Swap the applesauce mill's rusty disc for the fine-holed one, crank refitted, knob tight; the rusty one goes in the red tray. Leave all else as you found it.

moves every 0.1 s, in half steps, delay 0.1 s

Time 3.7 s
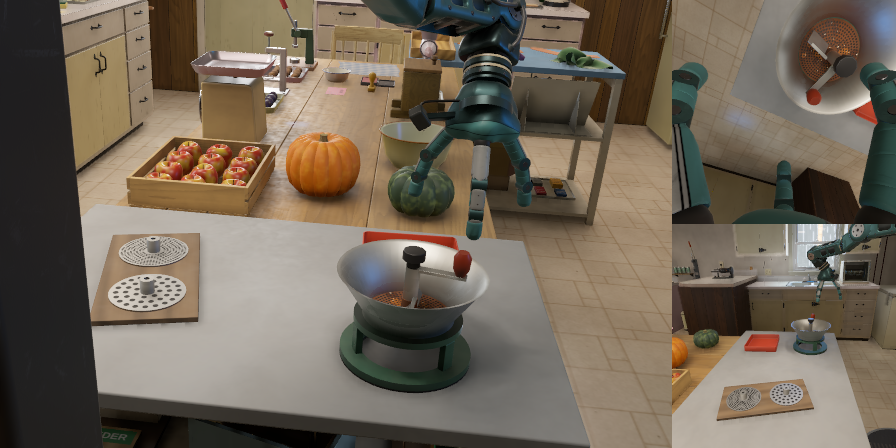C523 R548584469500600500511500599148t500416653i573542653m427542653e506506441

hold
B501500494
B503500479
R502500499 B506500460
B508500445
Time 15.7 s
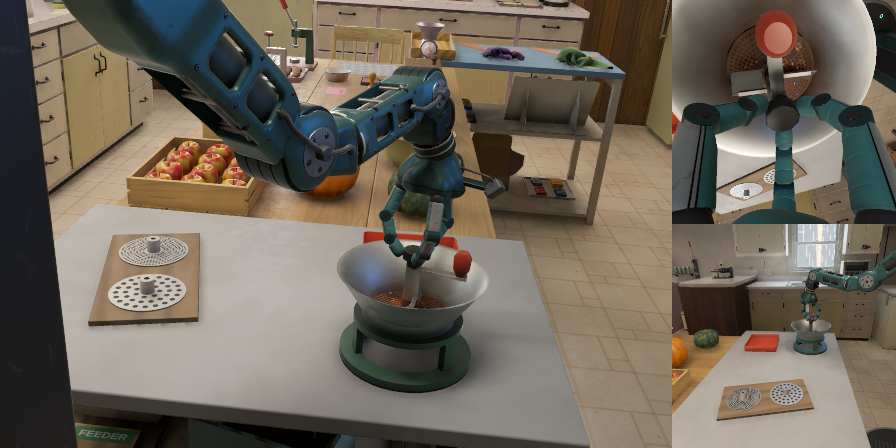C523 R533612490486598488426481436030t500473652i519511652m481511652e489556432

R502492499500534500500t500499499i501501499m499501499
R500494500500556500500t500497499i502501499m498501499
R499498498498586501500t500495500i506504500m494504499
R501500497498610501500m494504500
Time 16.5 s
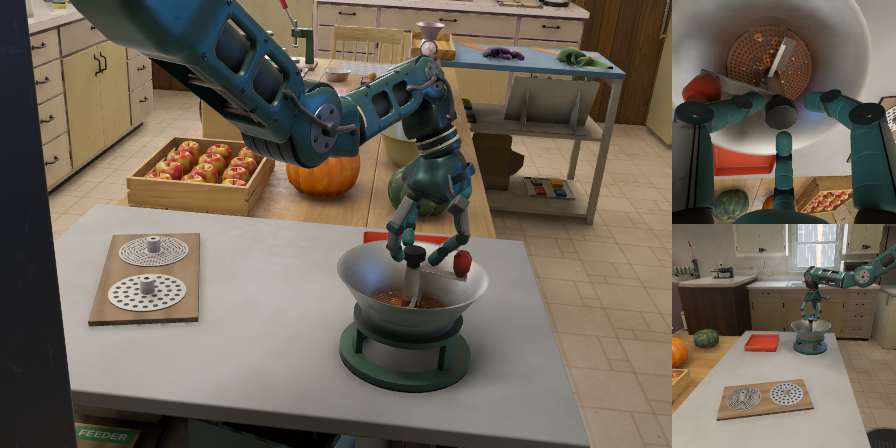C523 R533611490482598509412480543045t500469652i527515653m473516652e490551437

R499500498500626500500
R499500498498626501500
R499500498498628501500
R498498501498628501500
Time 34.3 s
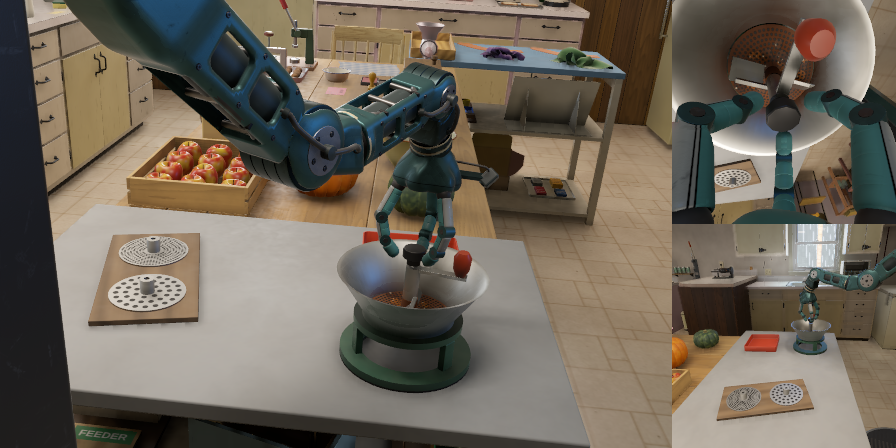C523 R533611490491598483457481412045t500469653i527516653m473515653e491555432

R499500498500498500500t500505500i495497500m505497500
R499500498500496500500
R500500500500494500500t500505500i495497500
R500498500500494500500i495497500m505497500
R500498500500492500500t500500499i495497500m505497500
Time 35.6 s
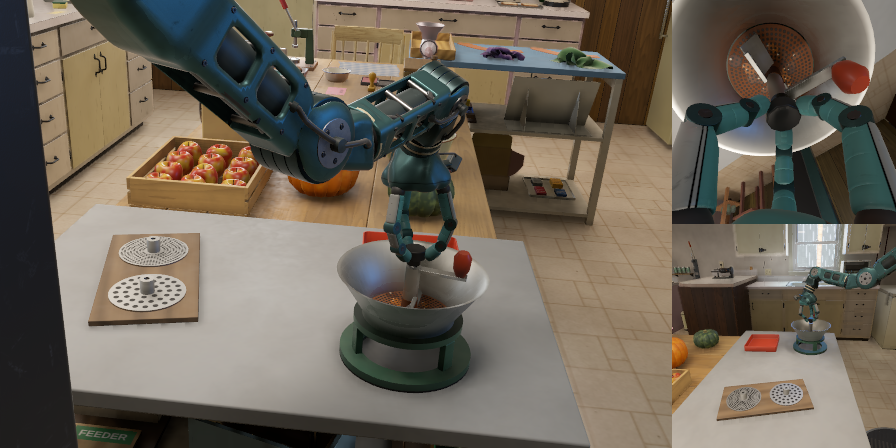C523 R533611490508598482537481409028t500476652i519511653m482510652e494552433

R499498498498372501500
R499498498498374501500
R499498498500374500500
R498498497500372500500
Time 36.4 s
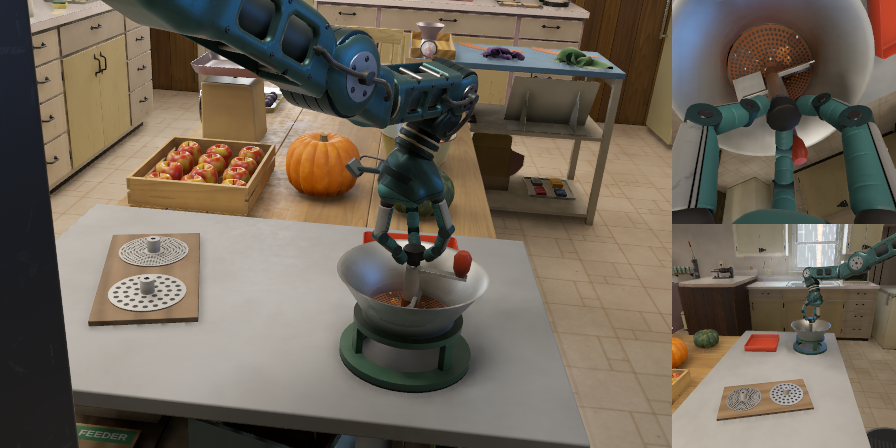C523 R534611490516598512580480556028t500476652i519511653m482510652e499537442

R499498498500372500500m523488486
R499500498499372498500m523488486
R499500498499372498500m524488486
R499498498501372497500i475487485m524488486
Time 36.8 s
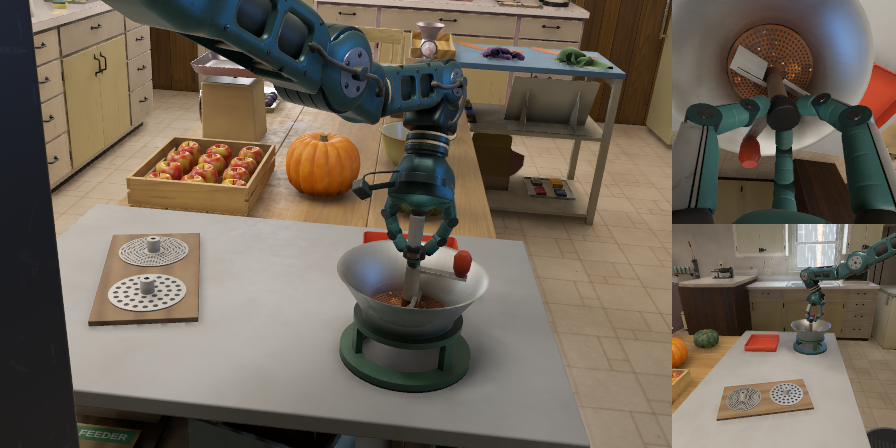C523 R534611490500598519506481598028t500476652i519511653m482510652e496538443

R500500500502372499500i475487485m524488486
R500500500502372499500i475487485m524489486
R500500500502370499500i475487485m524489486
R498500501501370497500i475487485m524489486
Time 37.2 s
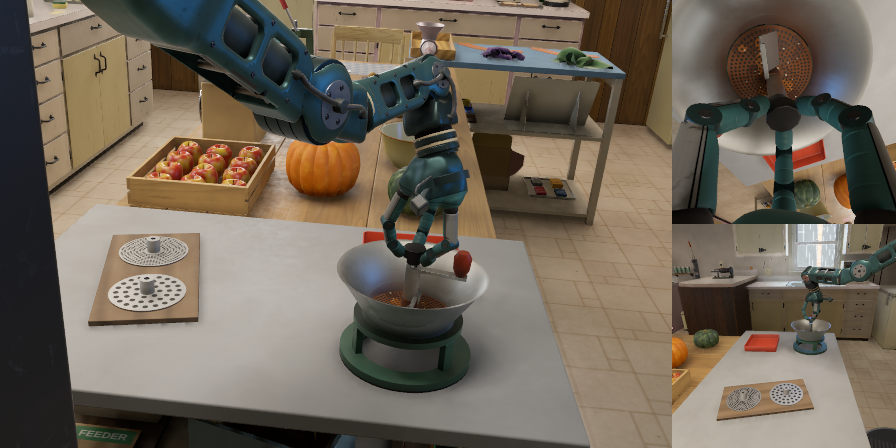C523 R534611490485598513428480566028t500476652i519511652m482510652e492546440

R498498501502372499500i475487485m524489486
R498496501502372499500i475487485m524489487
R498496501502376499500i475487485m523489487
R498496501503396498500i475488485m523490487
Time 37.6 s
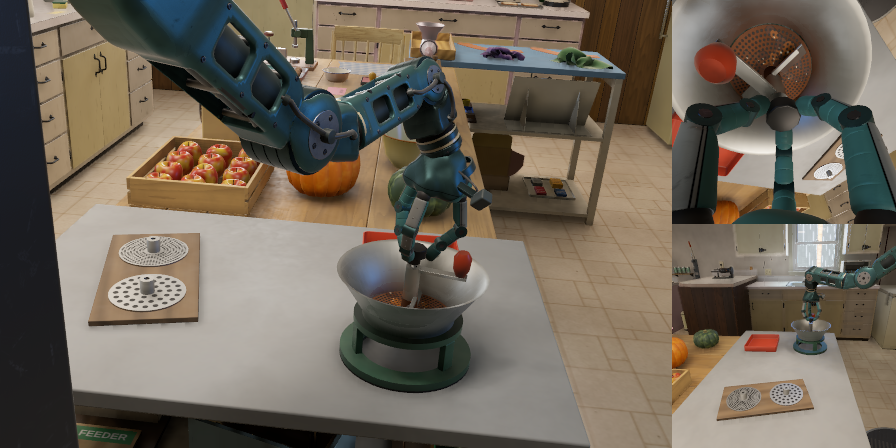C523 R533611490480598496403480485028t500476652i519511652m482510652e490553435

R500496500504424500500i475488485m523490487
R500498500503458501500i475488485m523490487
R500498500i475488485m524490487
Ri475488485m524490487
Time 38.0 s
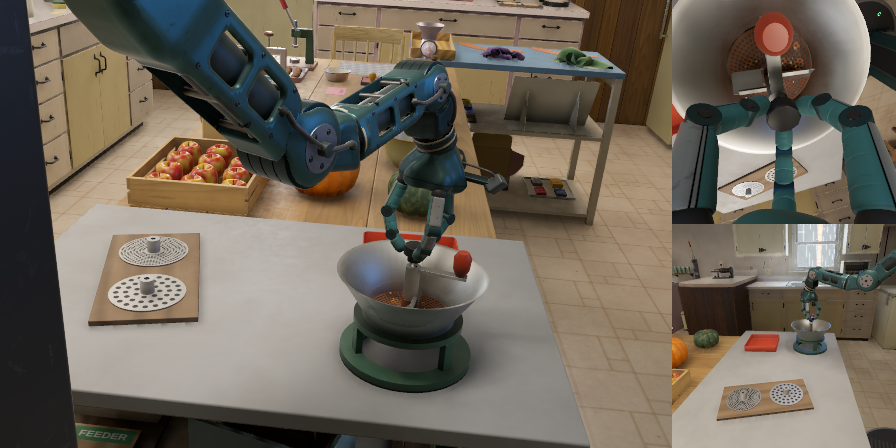C523 R534610490486598487426480435028t500476652i519511652m482510652e490555433

Ri475488485m524490487
Ri475488485m524490487
Ri475488485m524490487
R499500503i475488485m524490487
Ri475488485m524491487
Ri475488485m524491487
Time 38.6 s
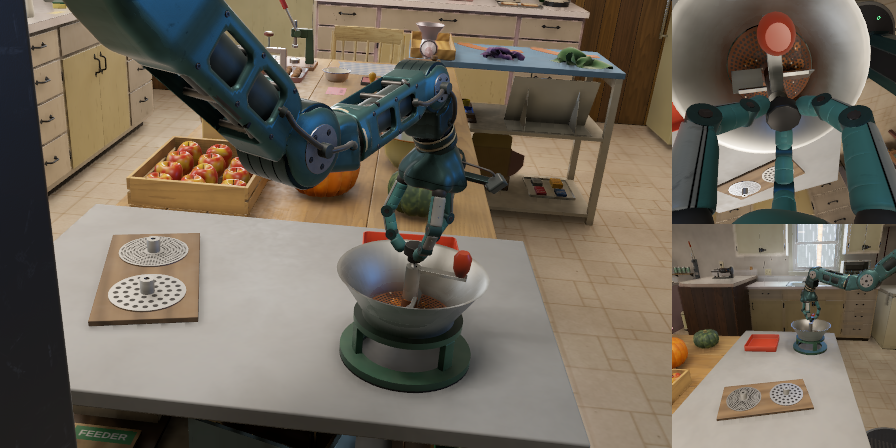C523 R533610490486598487427481435028t500476652i519511652m482510652e490555433

Ri475488485m524491487
Rt500520490i475488485m524491487
Ri475488485m524491487
R498492501i475488485m524491487
R498480501i474488485m524491487
R488466500i474489485m524491487
R470458496500498500500i475489485m524491487
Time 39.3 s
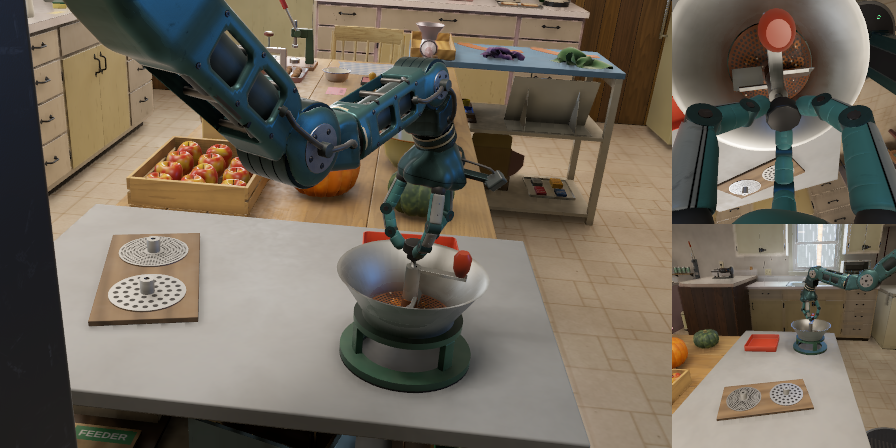C523 R533608490486598487427481435028t500476652i519511652m482510652e490555433

R438468491i475489485m524491487
R405488486500496500500i474489485m524492487
R384512485500496500500i474489485m524492487
R377526484500494500500i474489485m524492487
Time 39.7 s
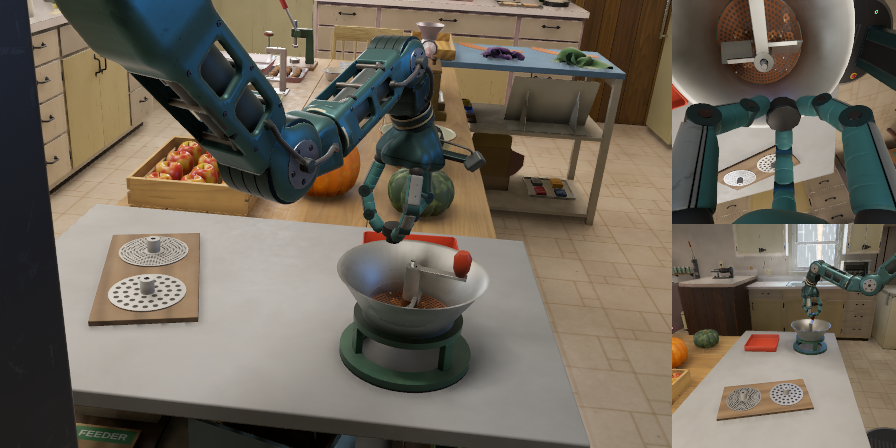C523 R522602489486598488428481433028t500476652i519511652m482510652e483560430

R381538484500494500500i475489486m524492488
R384546485500494500500i475489486m524492487
R387552485500494500500i474489485m524492487
R388556487501494502500i474489485m524492487
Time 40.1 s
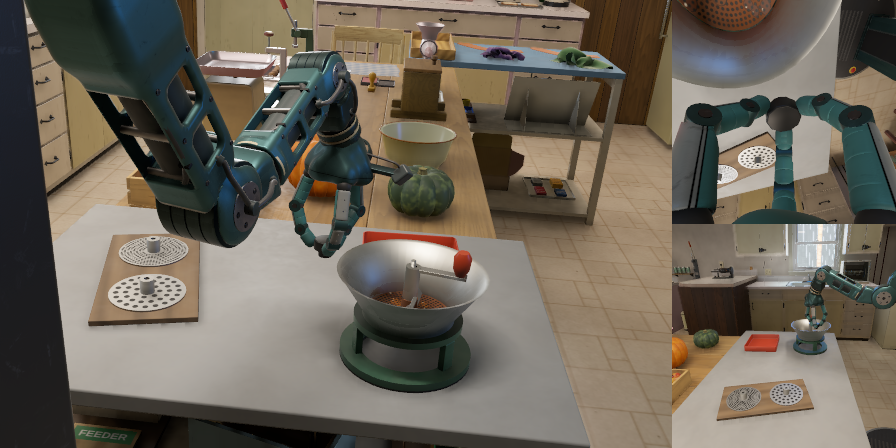C523 R494611486488598488431483430028t500476652i519511652m482510652e466572421

R391560485501494502500i474489486m524492488
R394566486500494500500i474489486m524492487
R396572487500494500500i474489486m524492488
R402576488503496501500i474489485m524492487
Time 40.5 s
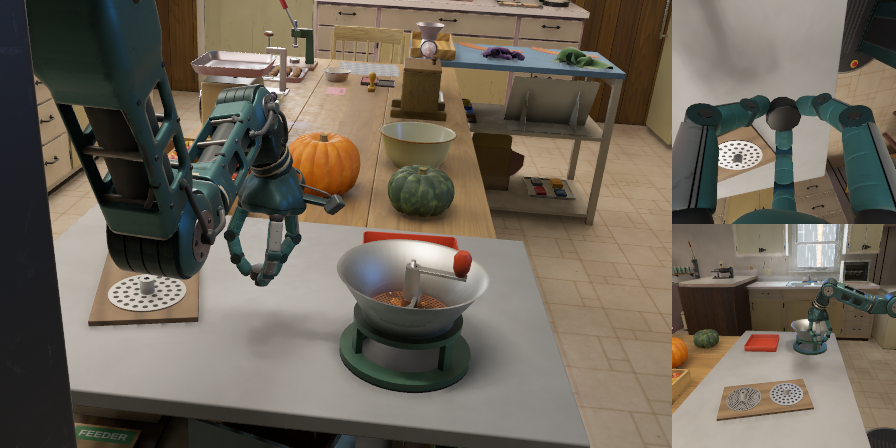C523 R475622484488599487434483427028t500476652i519511652m482510652e458575414

R411584488503496501500i474489485m524492487
R425592489500496500500i474489485m524492487
R446586493500496500500i474489485m524492487
R469570497i474489486m524492488
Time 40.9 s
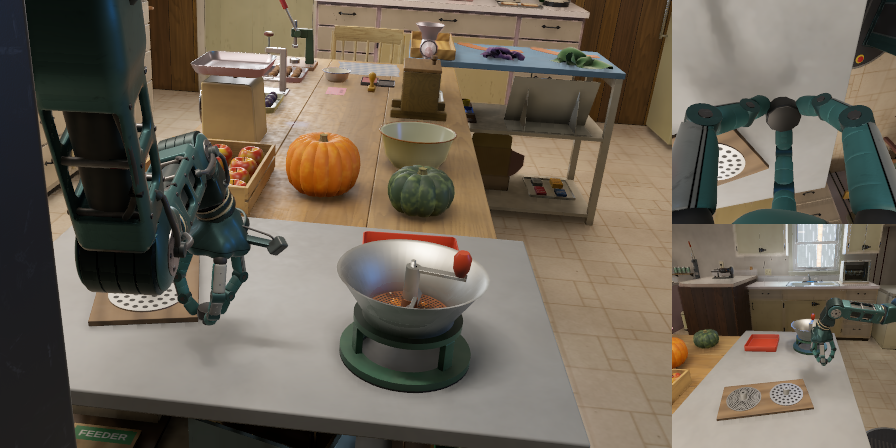C523 R456639482489599487436483425028t500476652i519511652m482510652e452577410

R488550500i474489486m524493488
R497532499i474489485m524493487
R502518499i474489485m525493487
Ri474489486m525493488
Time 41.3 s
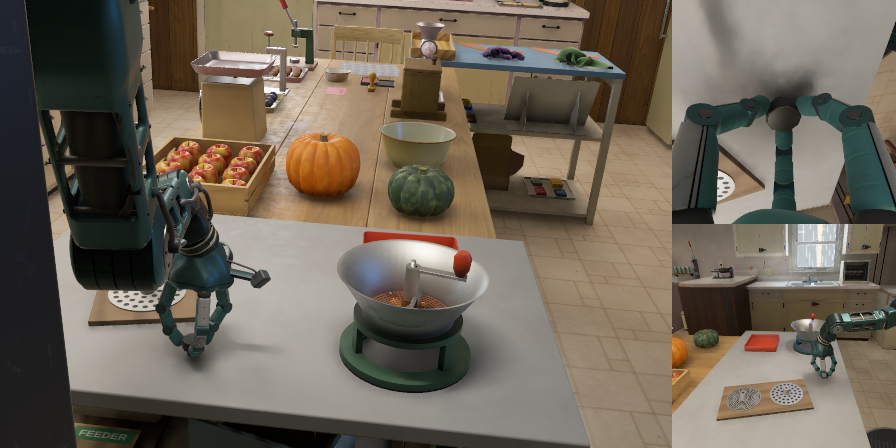C523 R452651481489599487437483425028t500476652i519511652m482510652e451577410

Ri474490486m525493487
R500502500i474490486m525493488
Ri474490486m525493488
Ri474490486m525493487
R500500500t500510496i486495494m513496495
R500498500t500500501i499500500m501500500
Rt500499500i501500500m499500500
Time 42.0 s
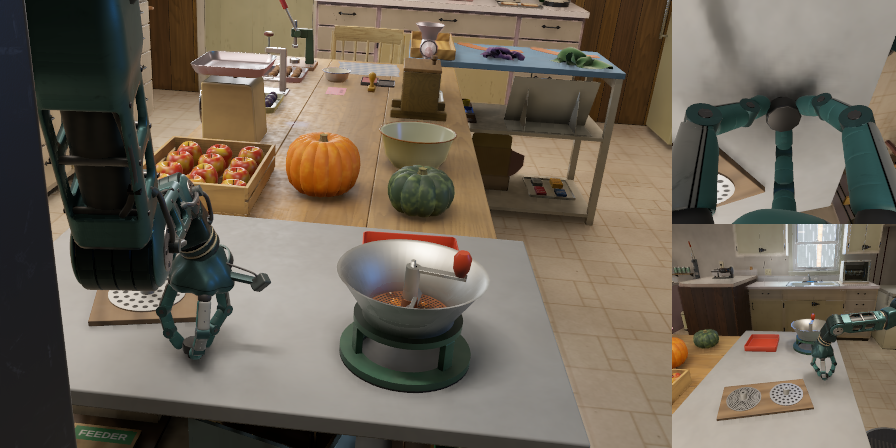C523 R452651481489599488437484425029t500475652i519511653m482511652e451577410

Rt500499500i501501500m499501500
Rt500499499i501501499m499501499
Rt500498499i502501499m498501499
R500492500t500492500i508504500m492505500
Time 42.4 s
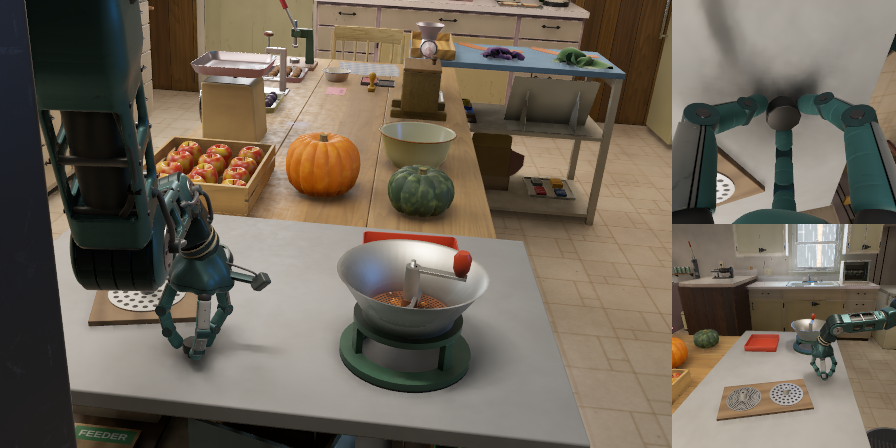C523 R452651481489599488437483425034t500473652i522512652m480512652e451577410

R500478500t500493500i507504500
R503454501t500497500
R510428501t500501500i501501500
R527410503502504499500
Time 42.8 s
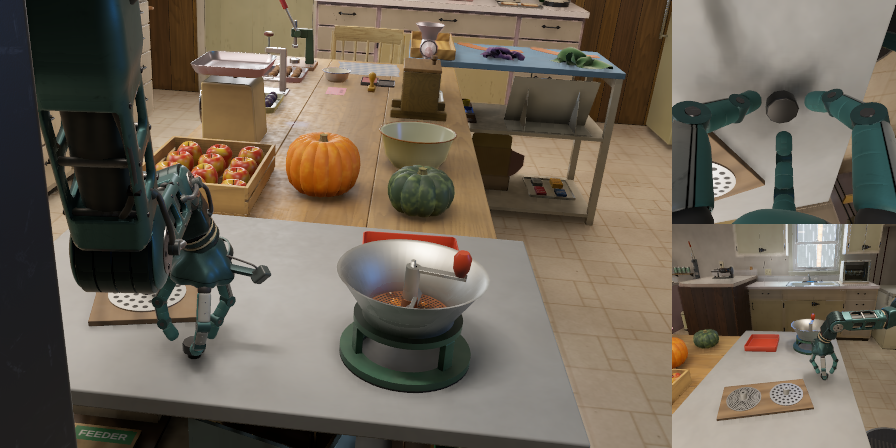C523 R453644481489599488436484424049t500467652i528516652m472516652e451578409

R554406507503506496500
R581410510503508496500
R596418513503508496500
R604430513503508494500
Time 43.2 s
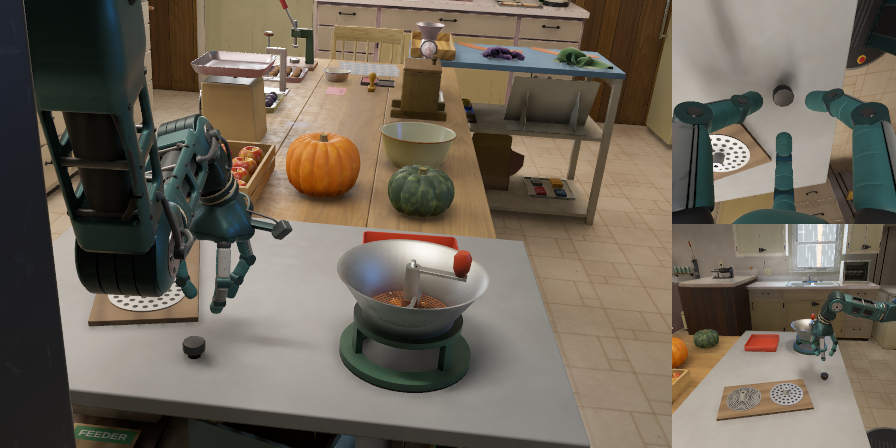C523 R462628482490599490434486427048t500468652i528516652m472516652e454577410

R609438515503510494500
R613446515503510494500
R616450515505510493500
R618456514505510493500
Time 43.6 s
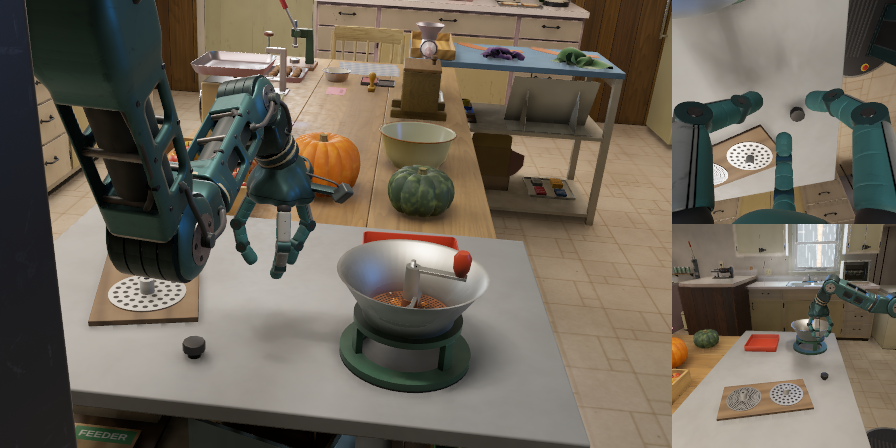C523 R488613485494600494428491431048t500468652i528516652m472516652e463574417

R620460513506510494500
R622466514504510495500
R622474514504510495500
R618484514504508495500
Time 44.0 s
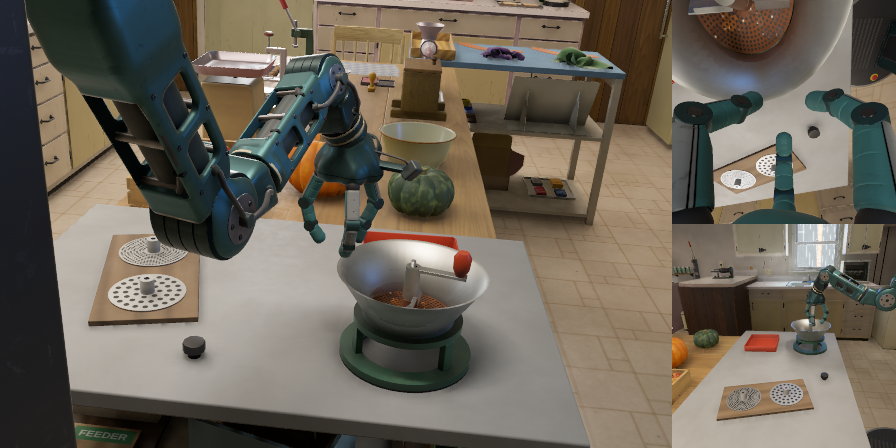C523 R512606488497600497423496437048t500468652i528516652m472516652e474568423

R606498514504506495500
R581512510504504495500
R544524505
R515522503501502497500
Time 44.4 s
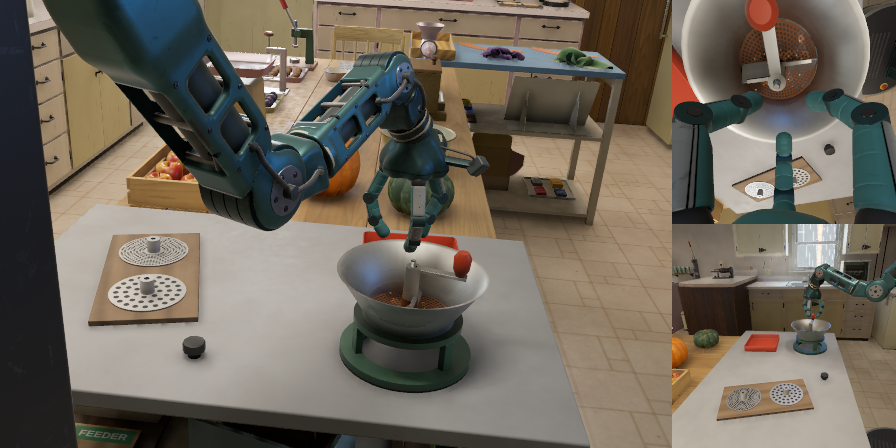C523 R531605490499600500420499440048t500468652i528516652m472516652e482564426

R501512502
hold
hold
hold
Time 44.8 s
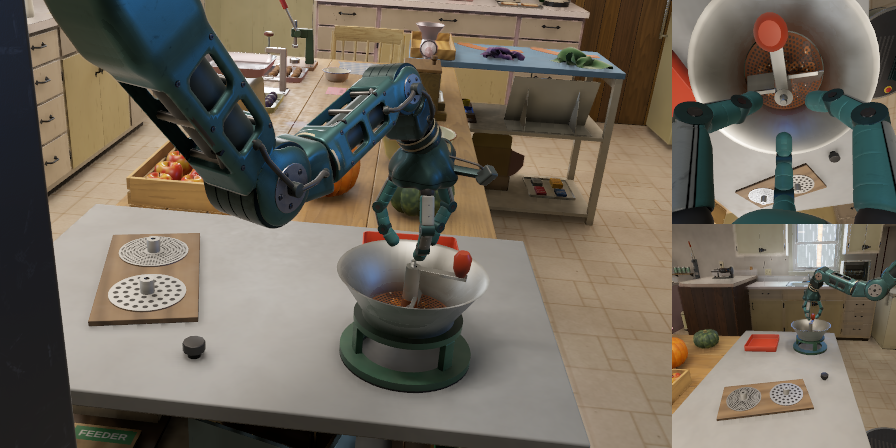C523 R533608490500600500420500440048t500468652i528516652m472516652e482564426

hold
hold
R499500498
hold
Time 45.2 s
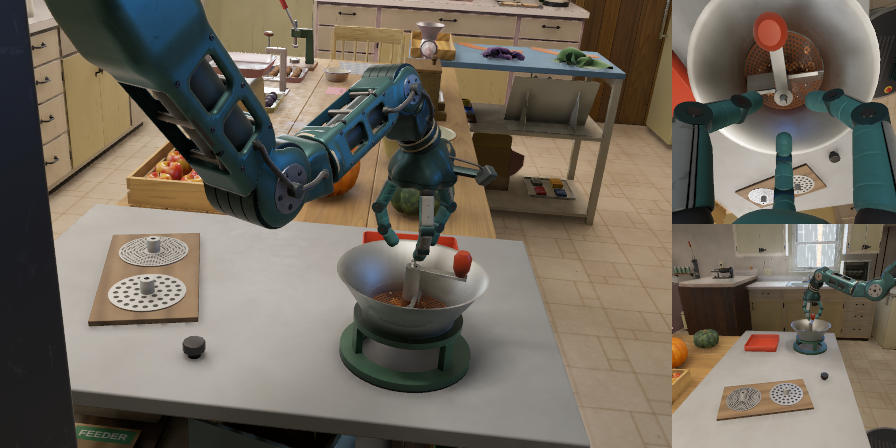C523 R533608490500600500420500440048t500468652i528516652m472516652e482564426

hold
hold
R502518499t500504500i496498500m504497500
R502538499
R499562498t500504500i496497500m504498500
